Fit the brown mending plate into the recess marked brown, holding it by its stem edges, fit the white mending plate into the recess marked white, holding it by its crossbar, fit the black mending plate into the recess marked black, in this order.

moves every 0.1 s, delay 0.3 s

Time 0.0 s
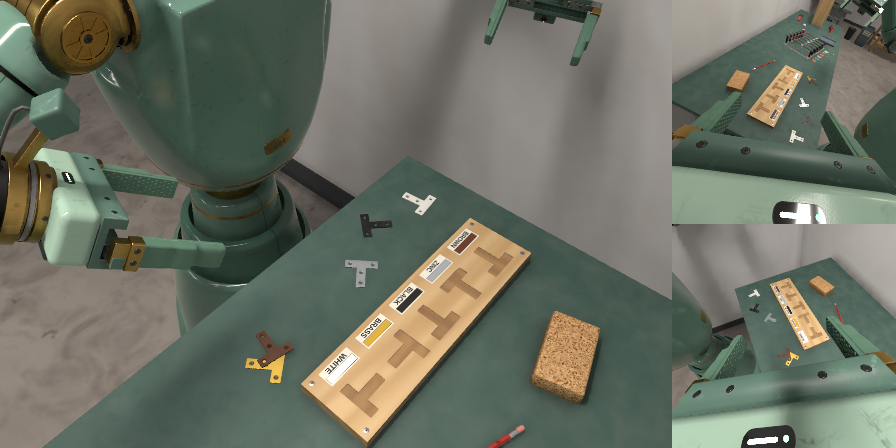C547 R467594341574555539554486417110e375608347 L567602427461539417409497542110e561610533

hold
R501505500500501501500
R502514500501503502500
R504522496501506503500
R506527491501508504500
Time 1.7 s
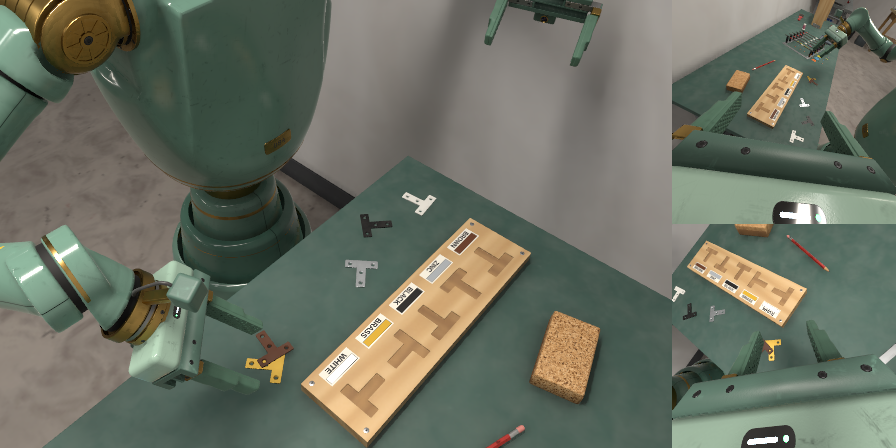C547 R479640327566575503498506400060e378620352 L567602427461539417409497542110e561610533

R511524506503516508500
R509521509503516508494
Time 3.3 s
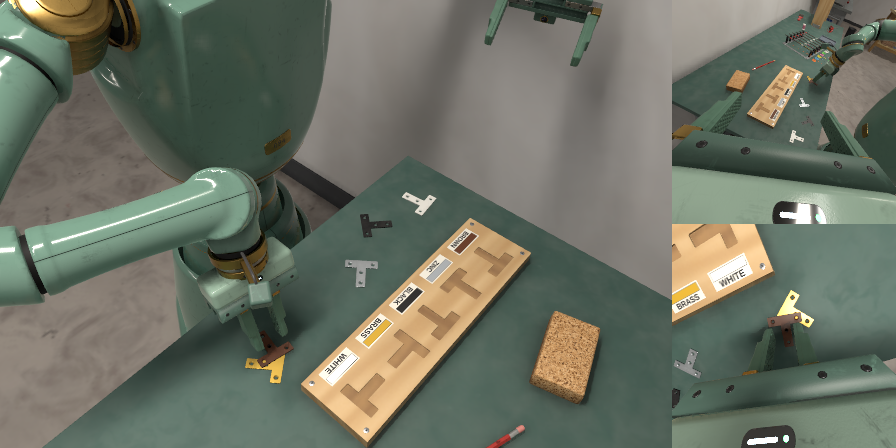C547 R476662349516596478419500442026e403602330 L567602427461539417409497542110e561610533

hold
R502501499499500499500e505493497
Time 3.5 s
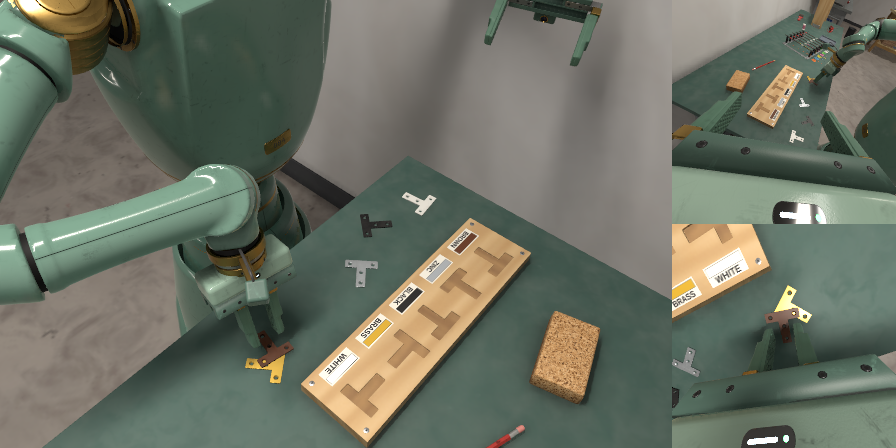C547 R476663349515597479418500442026e404602330 L567602427461539417409497542110e561610533

R504504496497501498500e510482492 L499499500
R504506495496501498500e511481492
R501508497498501498500e509485495
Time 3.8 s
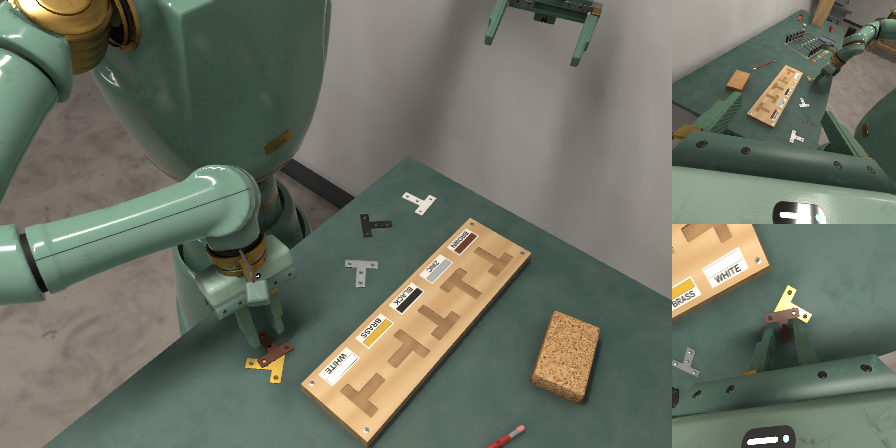C547 R476663349515597479418500442026e404600330 L567602427461539417409497542110e561610533

R499507499e506490497
R499505500e503494498
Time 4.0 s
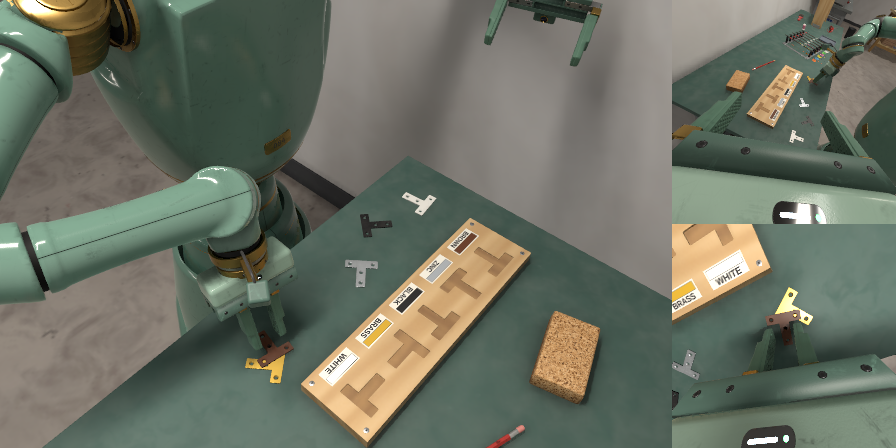C547 R477664348517596476418500443026e407596328 L567602427461539417409497542110e561610533

R500503500500500500500
hold
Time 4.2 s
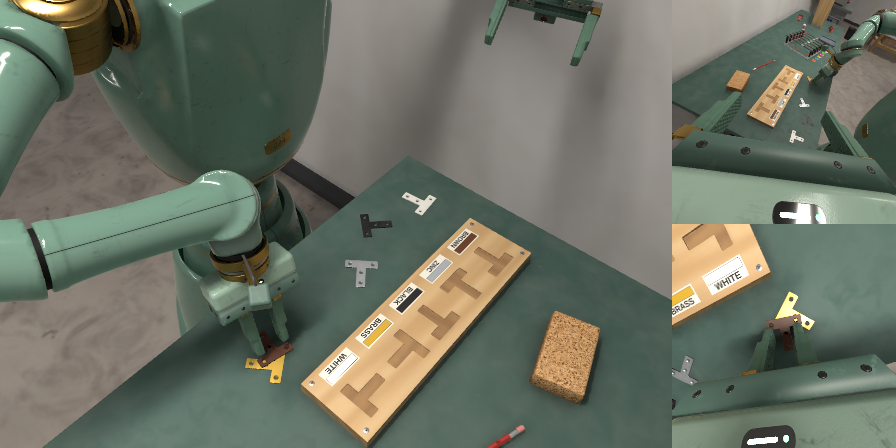C547 R477666348518595475417500444026e408594327 L567602427461539417409497542110e561610533

hold
R499500500500500500482
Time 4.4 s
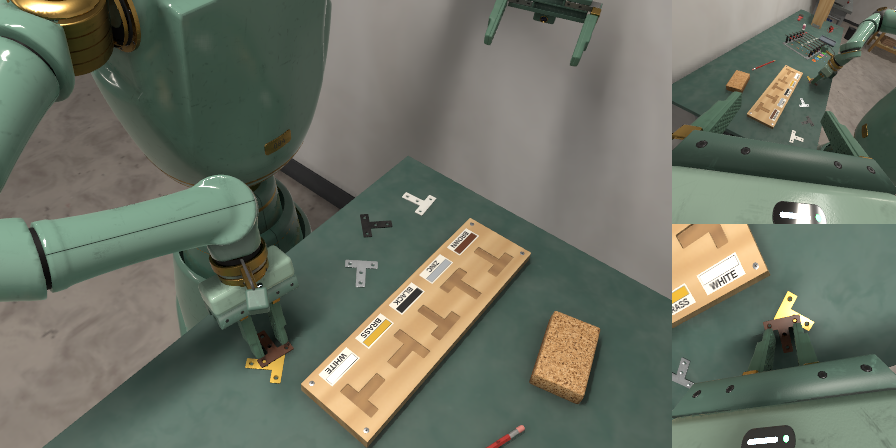C547 R477667348518595475417500444026e409593327 L567602427461539417409497542110e561610533

hold
hold
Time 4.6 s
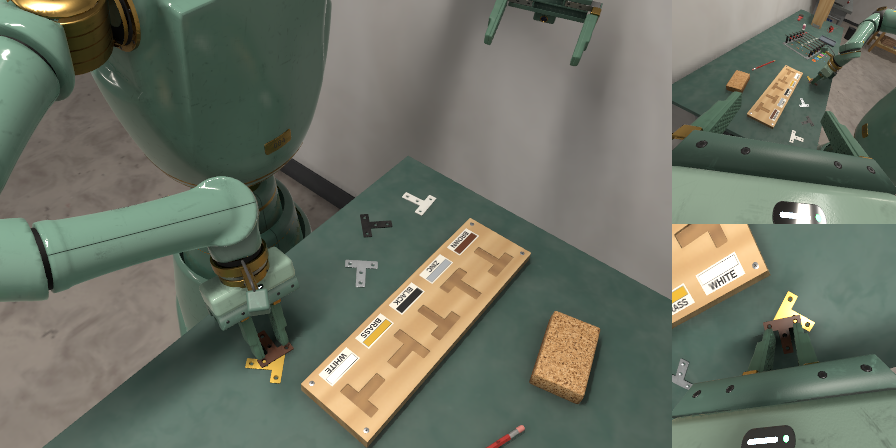C547 R477667348518595475417500444026e409593327 L567602427461539417409497542110e561610533

R500499501
hold
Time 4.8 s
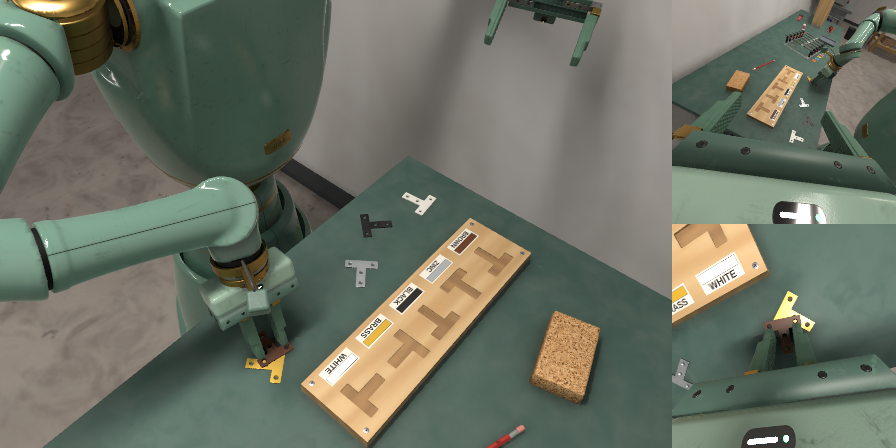C547 R477667348518595475417500444013e409593327 L567602427461539417409497542110e561610533

R503498498
R508495494
R515492492
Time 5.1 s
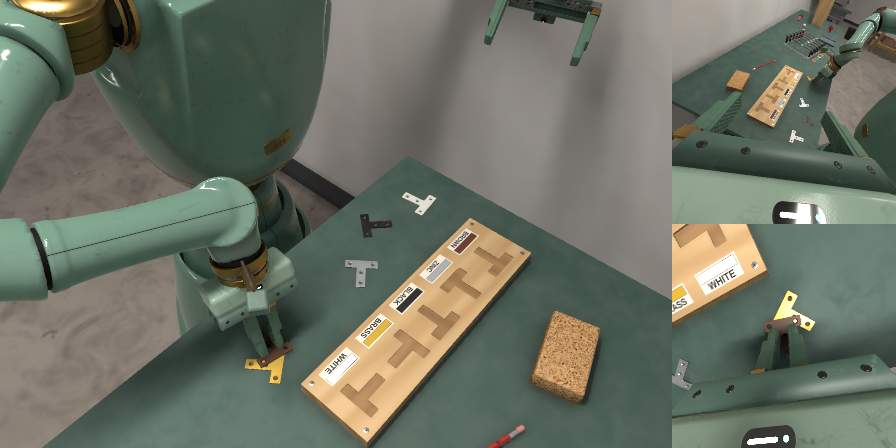C547 R477667348518595475417500444013e409593327 L567602427461539417409497542110e561610533

R521490491
R527487497500499501500
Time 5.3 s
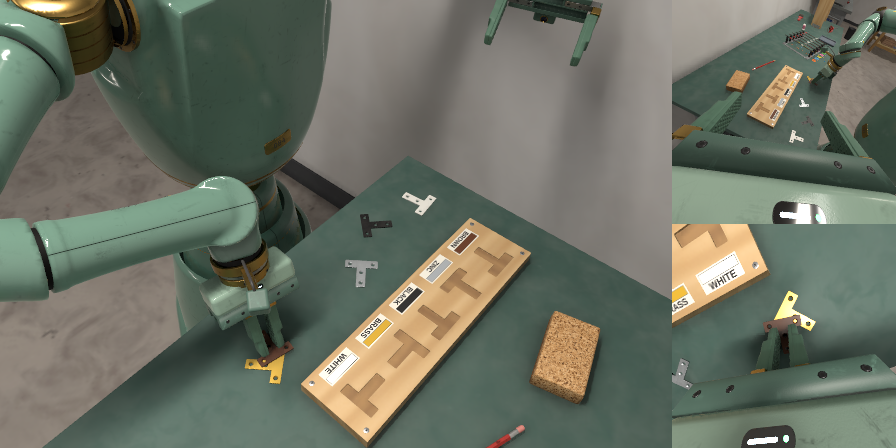C547 R478667347518595475417500444013e409593327 L567602427461539417409497542110e561610533

R531485505501498501500
R534485518502497502500
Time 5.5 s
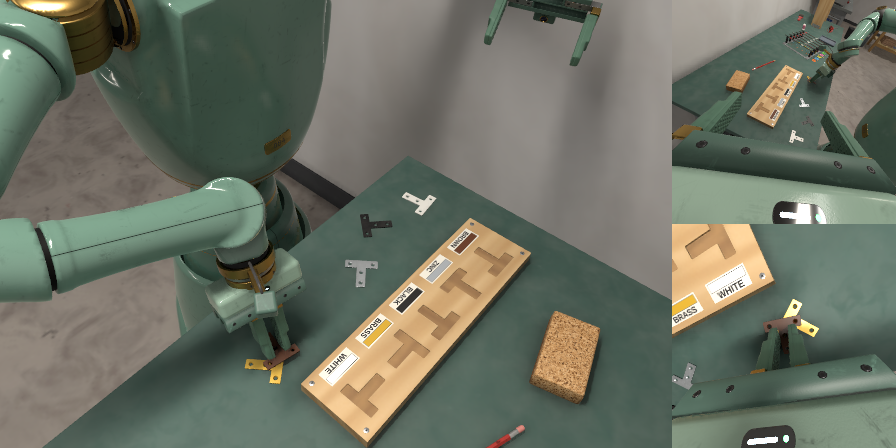C547 R482665345518595475417500444013e413592326 L567602427461539417409497542110e561610533

R534486531503496502500e547496502
R535488536503495502500e550496506
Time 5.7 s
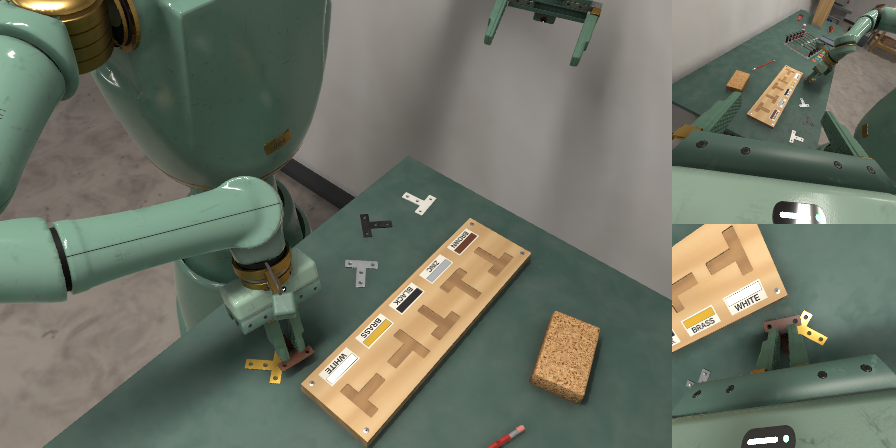C547 R488662345517595475418500443013e420592326 L567602427461539417409497542110e561610533

R536491536503495502500
R541493532503495502500
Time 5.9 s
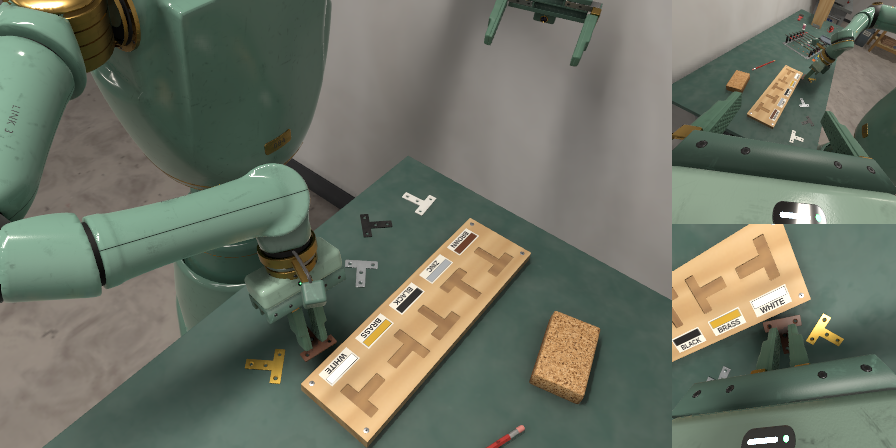C547 R496659350516596478419500441013e430591326 L567602427461539417409497542110e561610533

R545495526503496502500
R548497523503496502500
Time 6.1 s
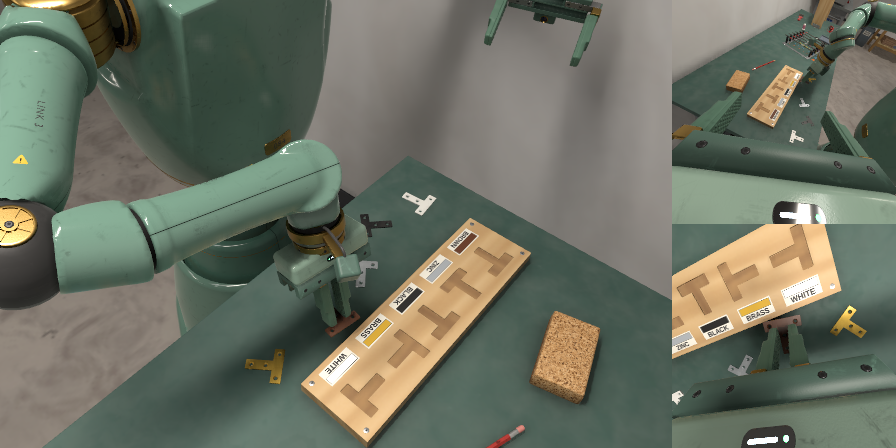C547 R504656357515597481422500438013e441591328 L567602427461539417409497542110e561610533

R548498523503495502500
R548499523503495502500
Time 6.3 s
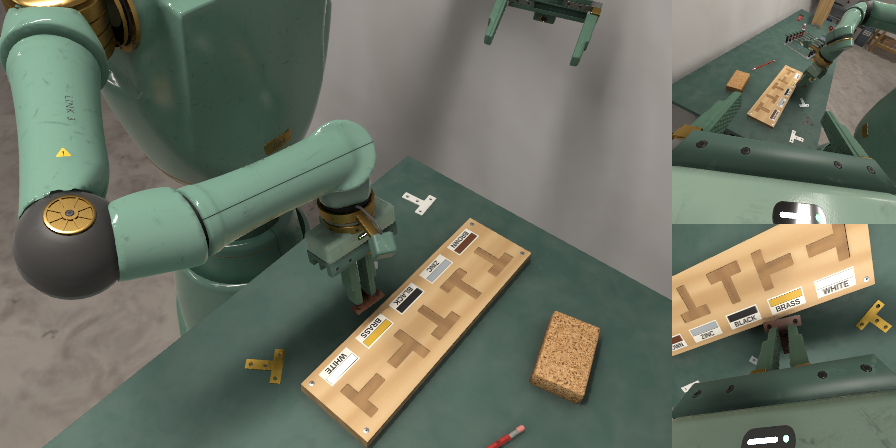C547 R514655364514598483424500435013e452591332 L567602427461540417409497542110e561610533

R547501522502496502500
R545502521502496501500
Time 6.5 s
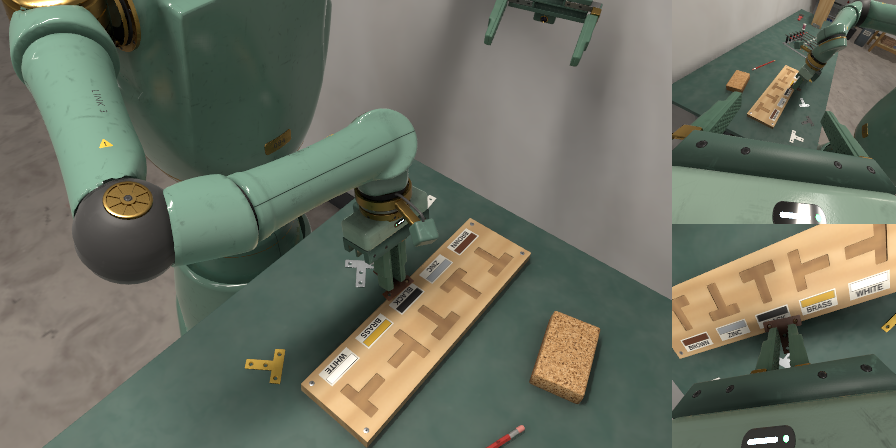C547 R524655369512598486426500433013e462591337 L567602427461540417409497542110e561610533

R541503519502496501500
R535504516502497501500
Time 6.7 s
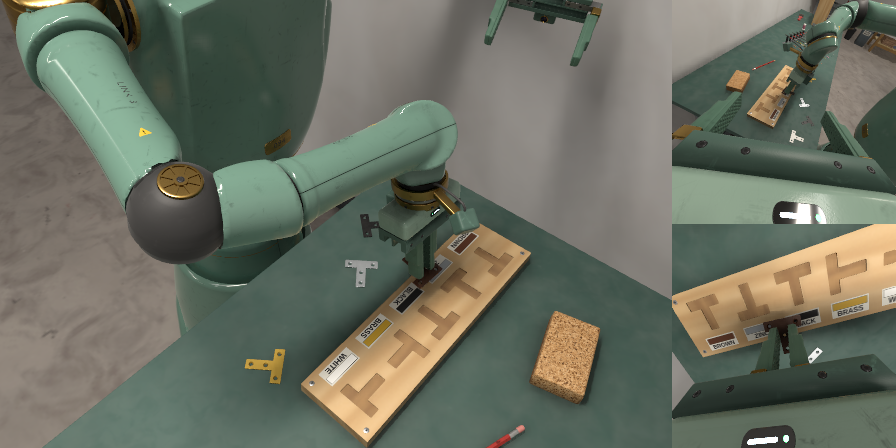C547 R535655374510599489429499430013e472592344 L567602427461540417409497542110e561610533

R529505513501498500500
R522507509501498500500
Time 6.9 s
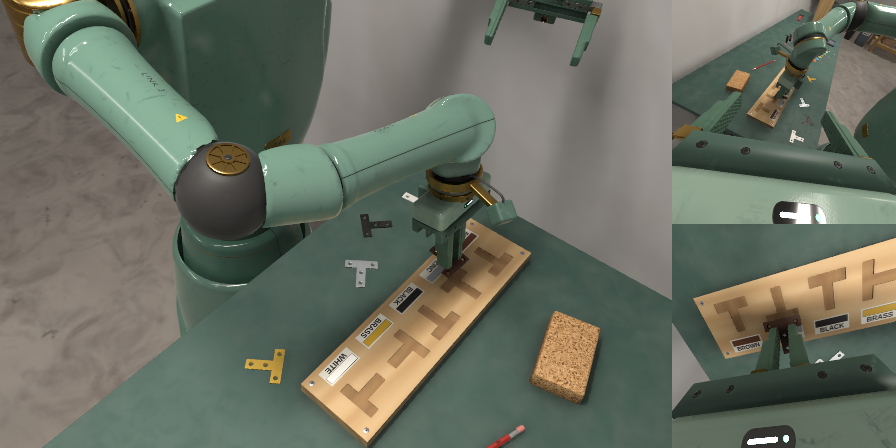C547 R545656378509599491431500428013e479592352 L567602427461539417409496542110e561610533

R515508506
R508507503500499500500
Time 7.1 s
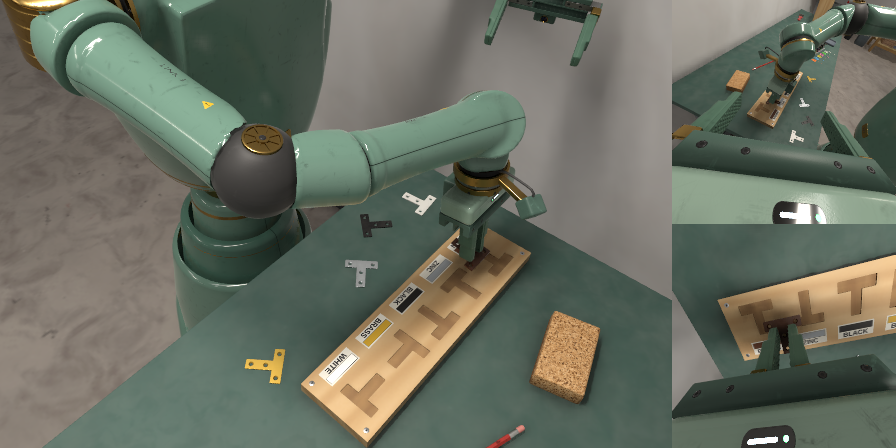C547 R552657382507599493432500427013e484593359 L567602427461539417409497542110e561610533

R503503500
hold
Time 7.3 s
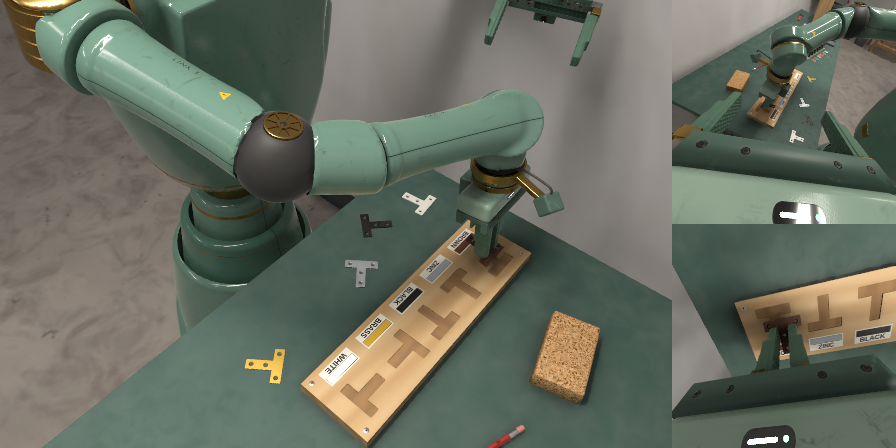C547 R557658384507600494433500426013e487593363 L567602427461539417409497542110e561610533

hold
hold
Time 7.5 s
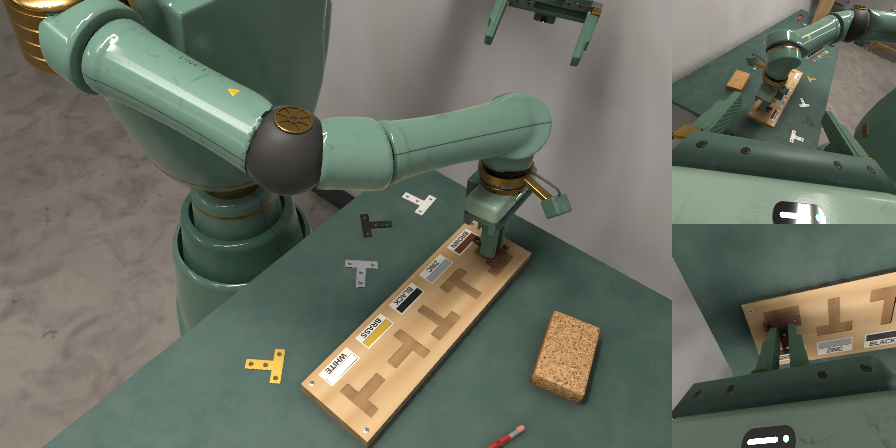C547 R558660384507600494434500425013e488594364 L567602427461539417409497542110e561610533

hold
R501503499500501500500
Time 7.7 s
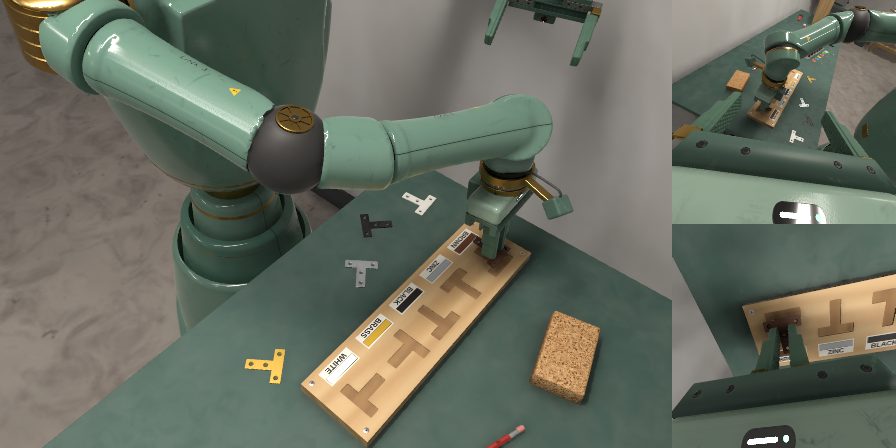C547 R558660384507600494434500425013e487594364 L567602427461539417409497542110e561610533

R502505498500502500500
R502505498500502500500
R501504499
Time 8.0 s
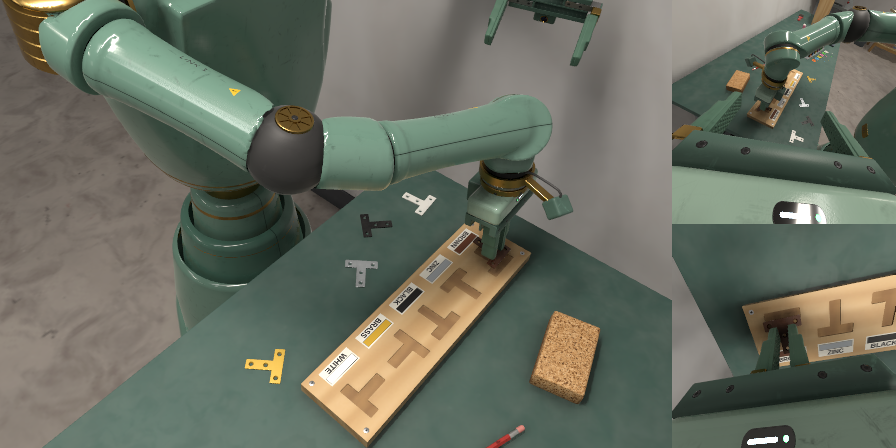C547 R558660384507600494433500425013e488594365 L567602427461539417409497542110e561610533

R500503499
R499502499
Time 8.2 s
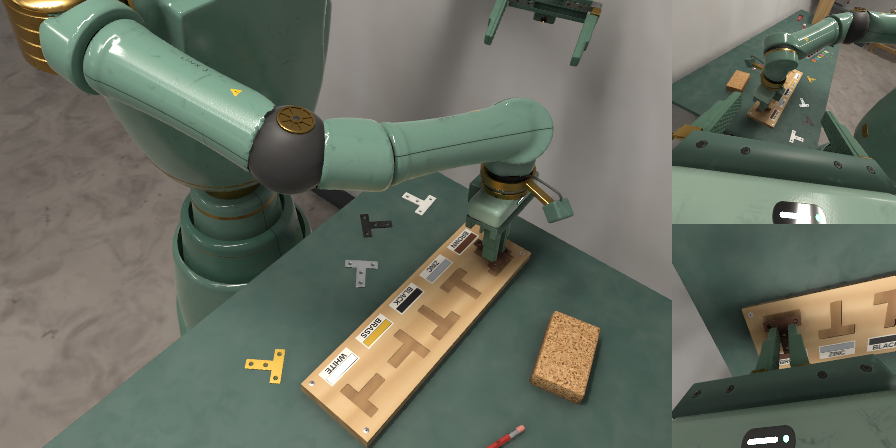C547 R559661384507600494432500426013e488595365 L567602427461539417409496542110e561610533

R500501499
R501501500
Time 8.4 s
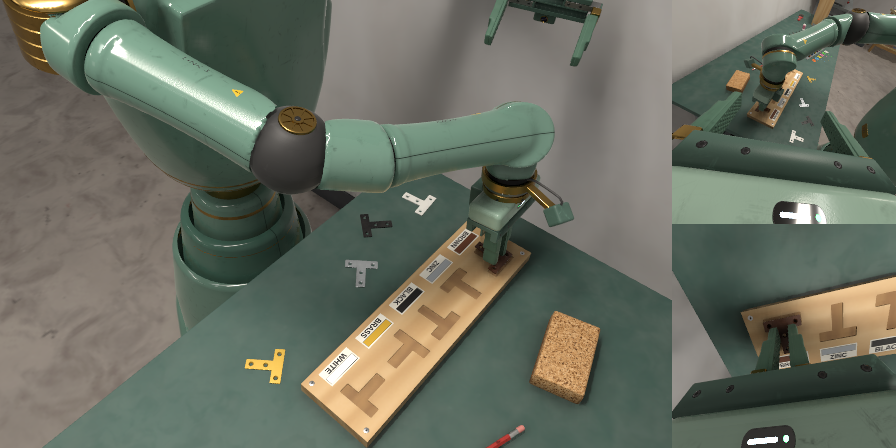C547 R559662383507600494432500427013e488595366 L567602427461539417409497542110e561610533

R501501500
R500502500
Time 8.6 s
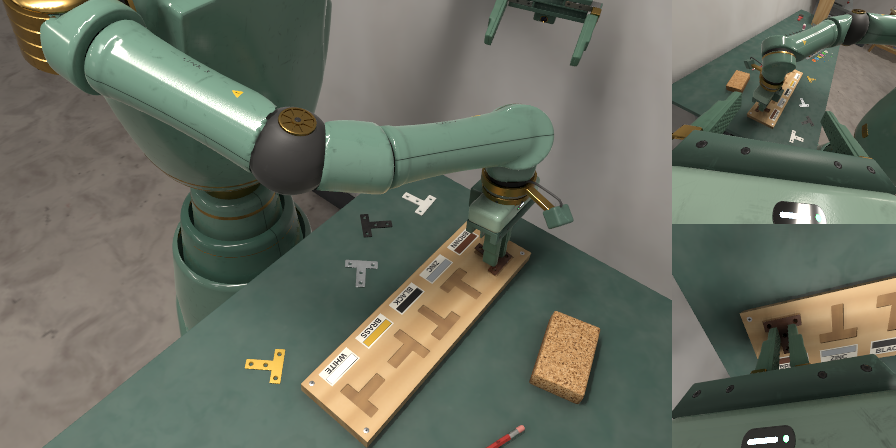C547 R559663383507600494432500427013e488596366 L567602427461539417409497542110e561610533

hold
hold
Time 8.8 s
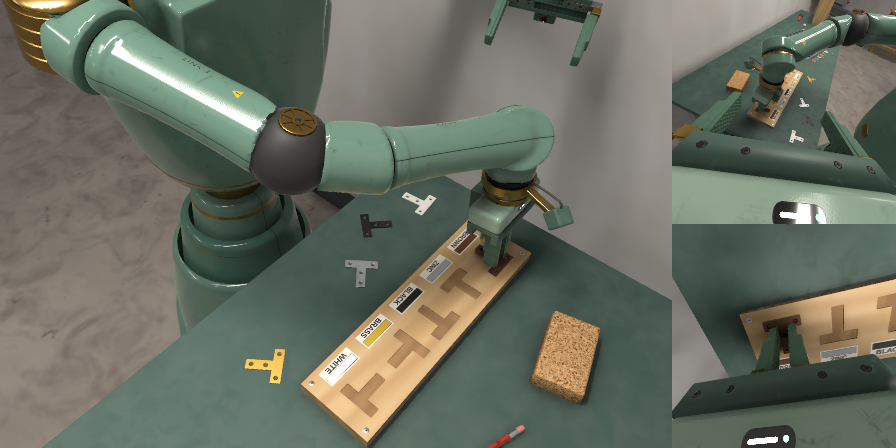C547 R559663383507600494432500427013e488596366 L567602427461539417409497542110e561610533

R499500500500500500515
hold
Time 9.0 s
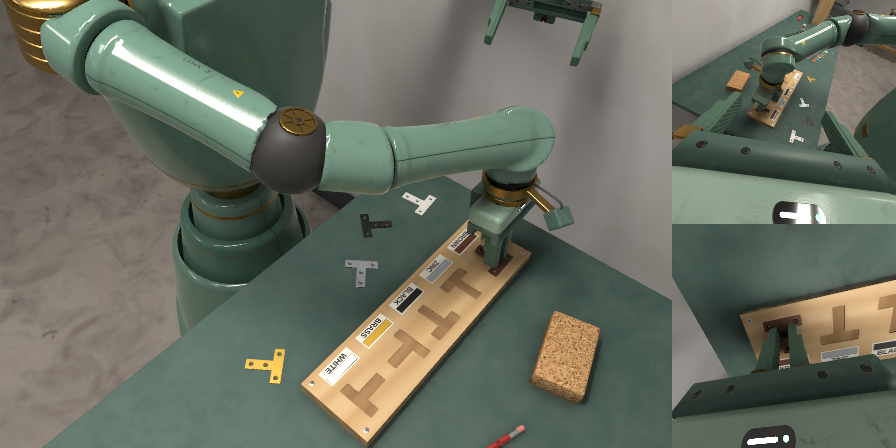C547 R559663383507600494432500427013e488596366 L567602427461539417409497542110e561610533

hold
R500500501
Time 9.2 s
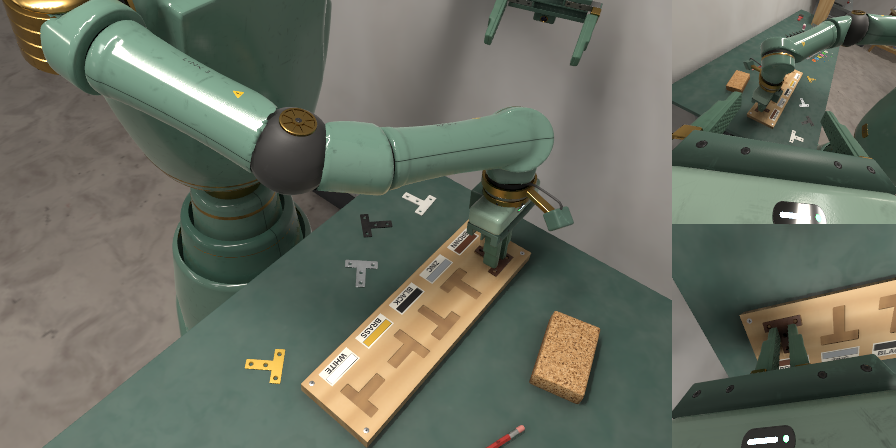C547 R559663383507600494432500427013e488596366 L567602427461539417409497542110e561610533

hold
hold
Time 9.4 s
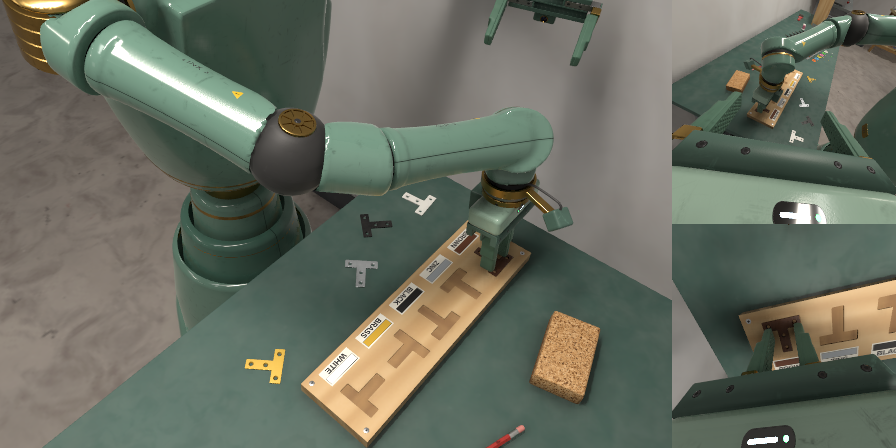C547 R559663383507600494432500427028e488596366 L567602427461539417409497542110e561610533

R498492503500496499500
R495485506500491497500
R493485508501487495500
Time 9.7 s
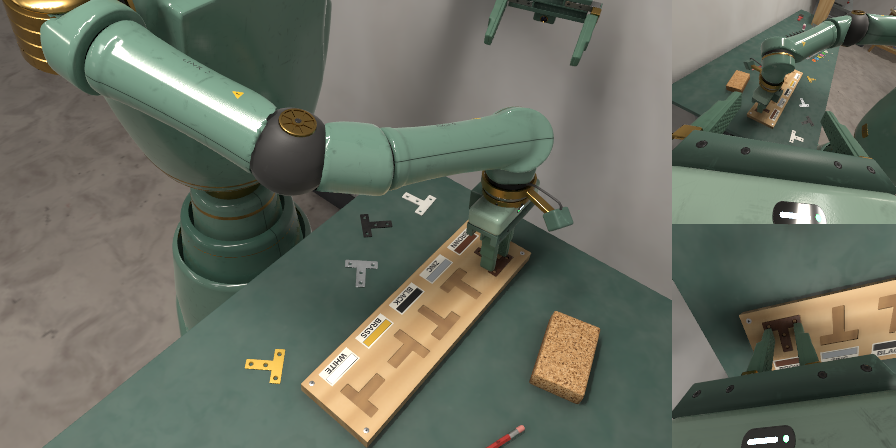C547 R559663383507600494432500427028e488596366 L567602427461539417409497542110e561610533

R491488510501484494500
R491491510501482494500
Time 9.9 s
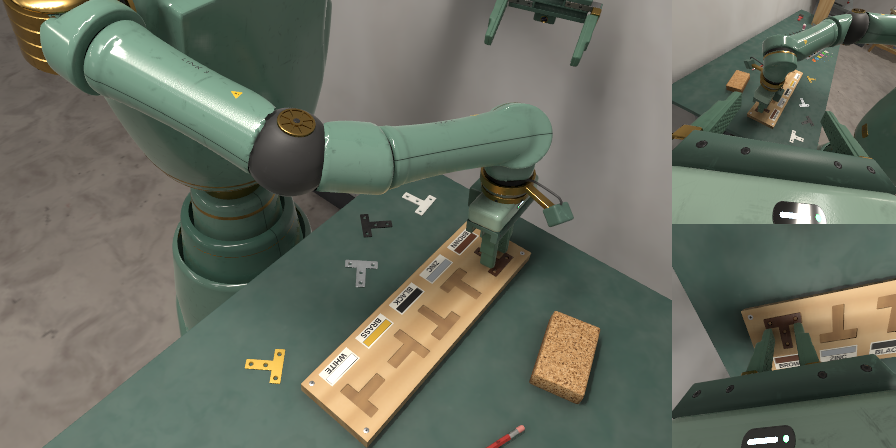C547 R558660384509599494437501422028e487594363 L567602427461539417409496542110e561610533

R491494511501482495500
R491495511501482494500
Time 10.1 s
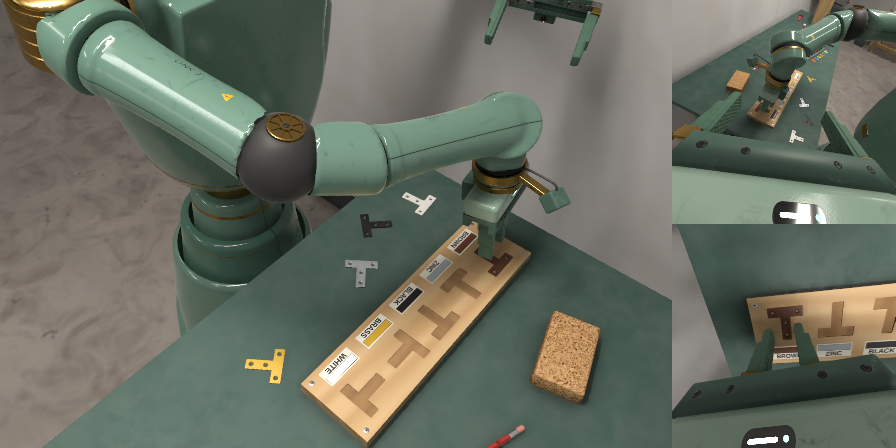C547 R557658386515599496447505415028e484594359 L567602427461539417409497542110e561610533

R491496511501483494500
R490497511501483494500
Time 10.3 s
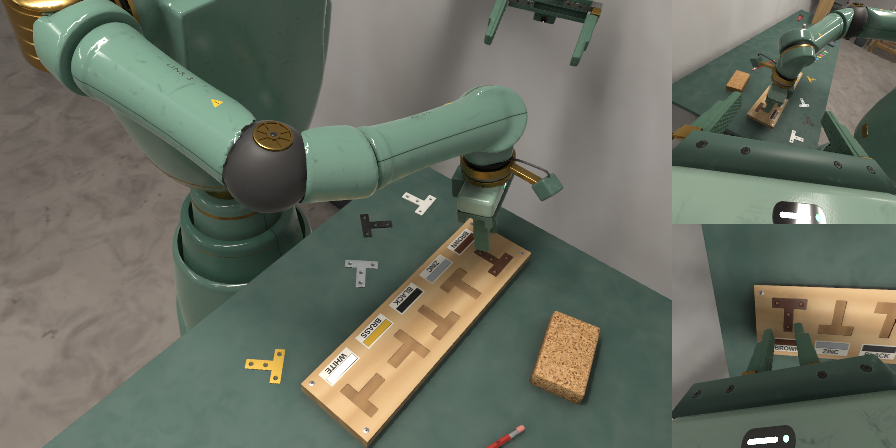C547 R555656389519598499459507409028e482593356 L567602427460539417409496542110e561610533

R490498511501483494500
R490498511501482494500
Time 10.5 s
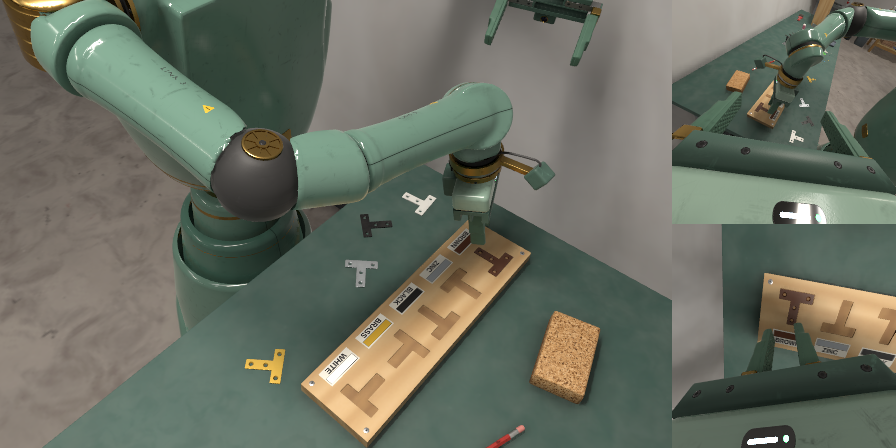C547 R553655391524597502472509404028e479594353 L567602427460539417409497542110e561610533

R490499511501482495500
R490499511501482495500
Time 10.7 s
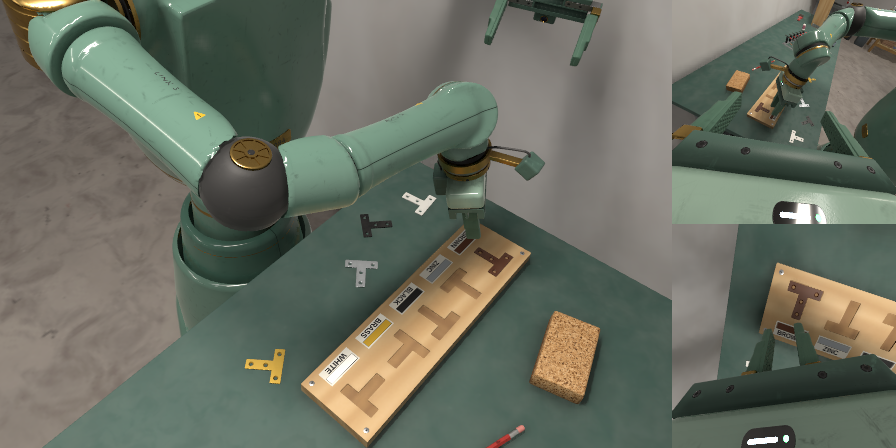C547 R551655393528596506485510402028e477594350 L567602427460539417409497542110e561610533

R490499511501483494497
R489500511501482494497
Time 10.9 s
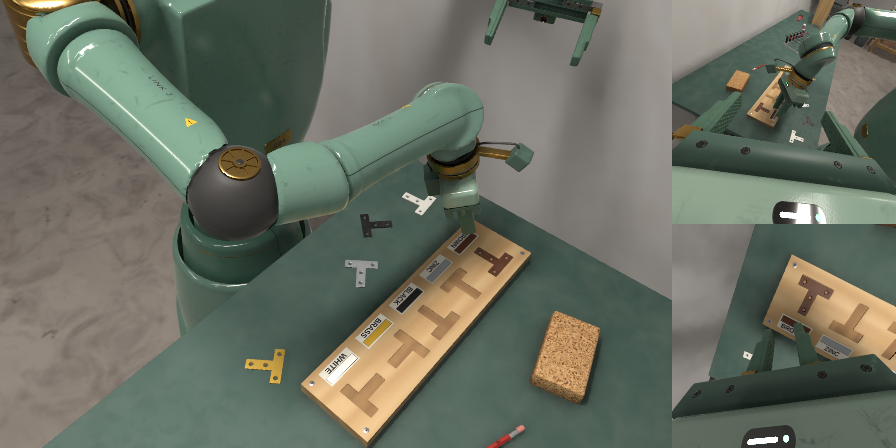C547 R549655396531594510500511401028e475595348 L567602427460539417409497542110e561610533

R489500512501482494500
R490500511502483494500
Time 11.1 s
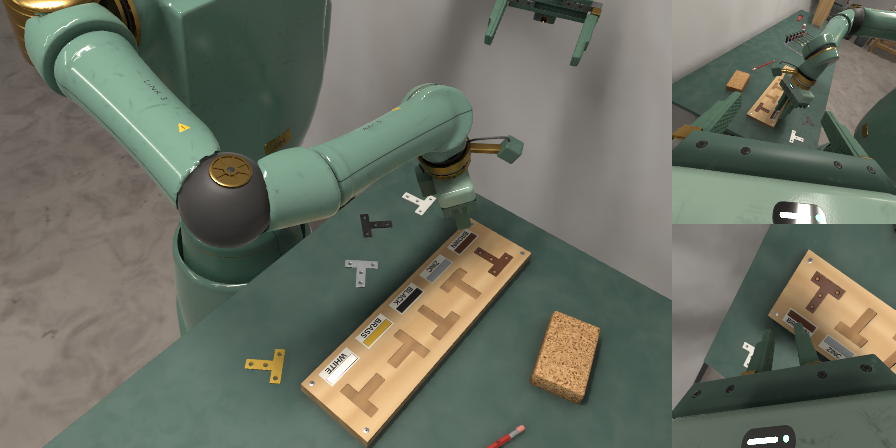C547 R547654398534593515513511402025e472596346 L567602427460539417409496542110e561610533

R490501511502483494500
R490502511501483494500
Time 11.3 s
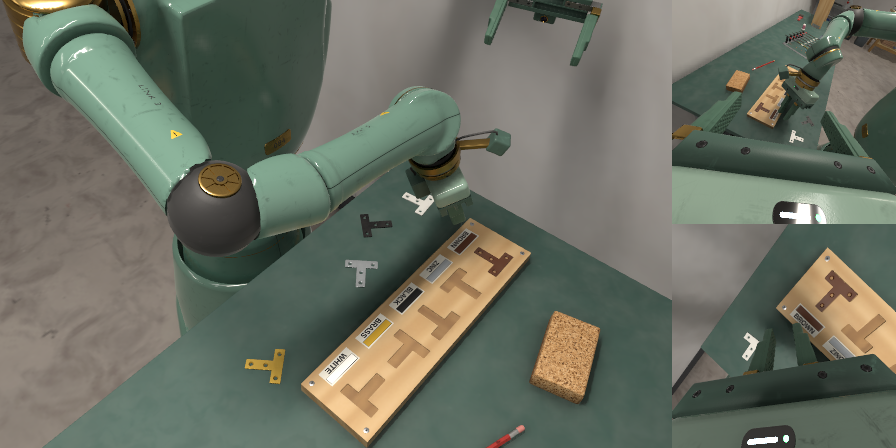C547 R544655401535591520527511404025e470597345 L567602427461539417409497542110e561610533

R489502511501482494500
R489502510501482494500
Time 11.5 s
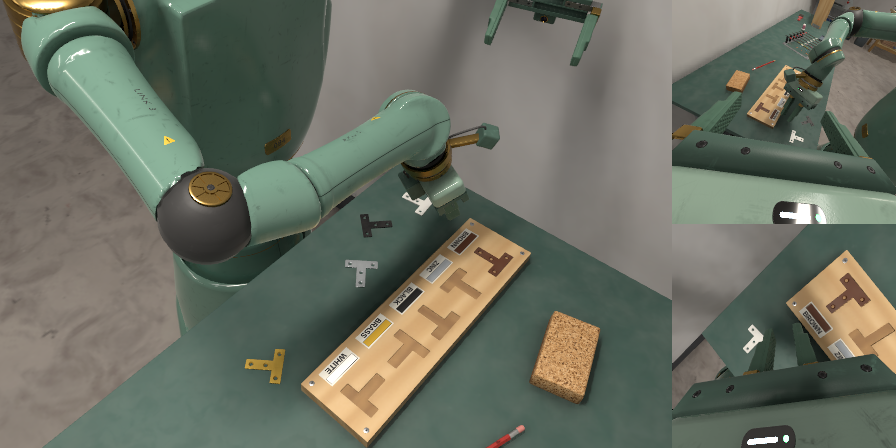C547 R542655403537589526540510409025e468598343 L567602427461539417409497542110e561610533

R489503510501482494500
R489505511501482494500
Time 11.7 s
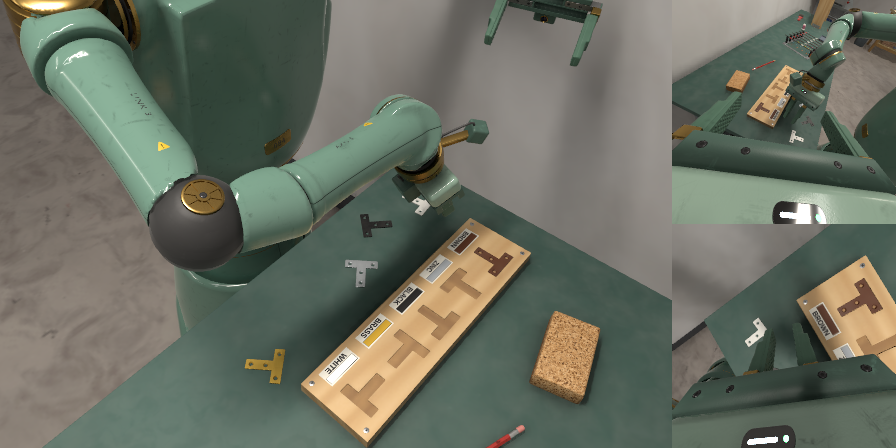C547 R540655406537587532553508415025e466599342 L567602427461539417409497542110e561610533

R489506511501483494500
R490509510501485494500
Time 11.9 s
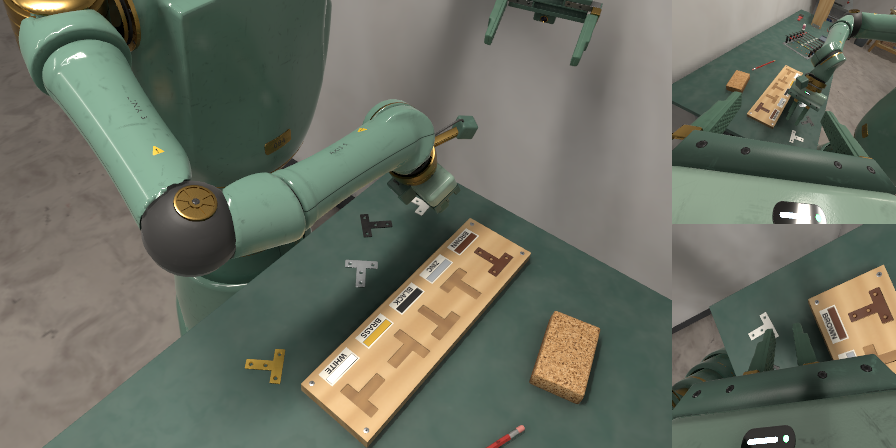C547 R538656408536586537564506423025e464600341 L567602427461539417409497542110e561610533

R492510507501487495500
R495507504
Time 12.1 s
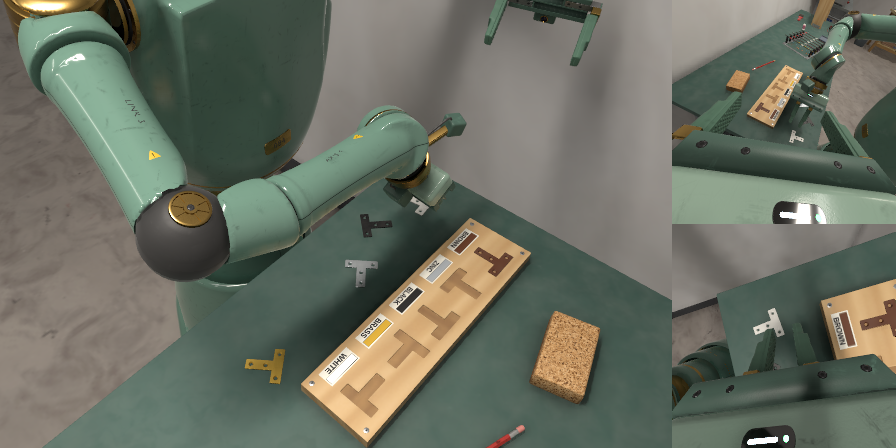C547 R536658410535584542574503433025e463601341 L567602427461539417409497542110e561610533

R498502501500498500500
hold
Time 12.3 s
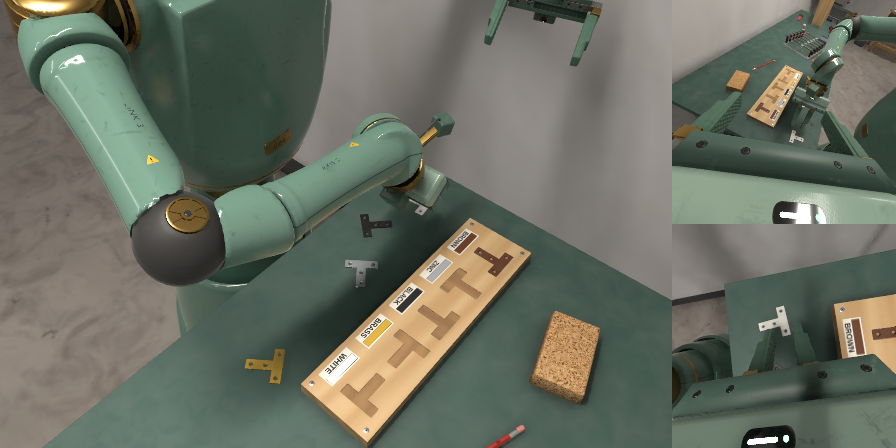C547 R534660412534582546580500440025e462603341 L567602427461539417409497542110e561610533

hold
R505504504
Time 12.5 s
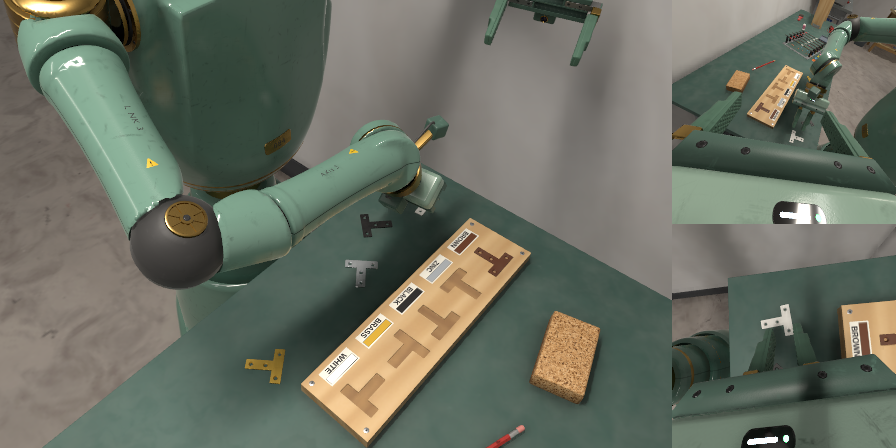C547 R534661412533582547581500442025e462603341 L567602427461539417409497542110e561610533

R509509507500501500500
R507511506500502500500
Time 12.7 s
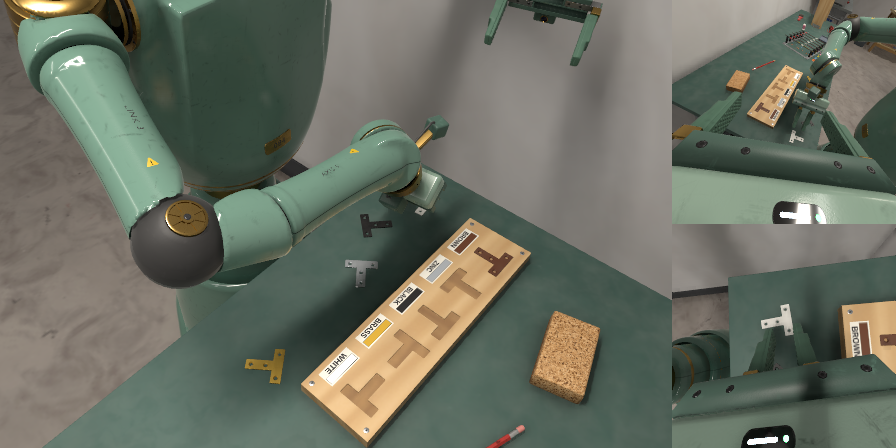C547 R534661412533582547581500442025e462603341 L567602427461539417409497542110e561610533

R503510503
R501508501
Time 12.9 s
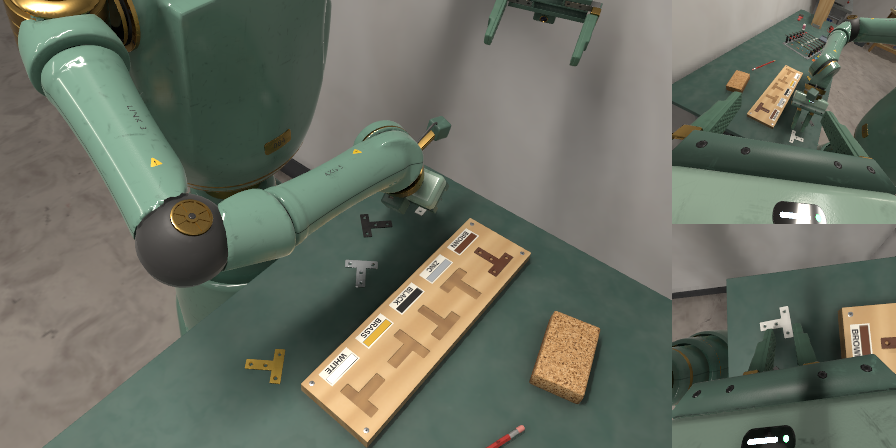C547 R536663414533582547581500441025e464605343 L567602427461539417409497542110e561610533

R500506500
hold
